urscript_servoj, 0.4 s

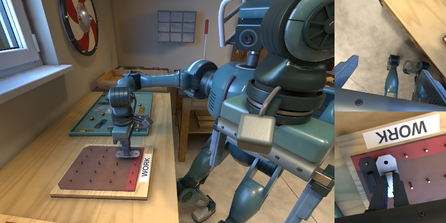R joints 85 38 -79 101 -92 98 -80, 458 -146 55, 0 0 -100, 59 80 0, 11. L joints 143 47 -119 99 -55 97 -135, 415 243 251, 0 0 -100, 0 -100 0, 110. Torso joints 243. Base. Camera 613 307 455, -52 -72 -46, -82 58 2
servoj([1.4836, 0.6552, -1.3802, 1.7677, -1.6066, 1.7184, -1.4021]) # right
rq_move(230) # right
servoj([2.4877, 0.8150, -2.0781, 1.7291, -0.9581, 1.6905, -2.3488]) # left
rq_move(0) # left
set_torso([0.243])
set_base([0.000, 0.000, 0.0000])

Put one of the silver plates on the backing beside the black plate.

servoj([1.4774, 0.6596, -1.3823, 1.7739, -1.6106, 1.7132, -1.3997]) # right
rq_move(255) # right
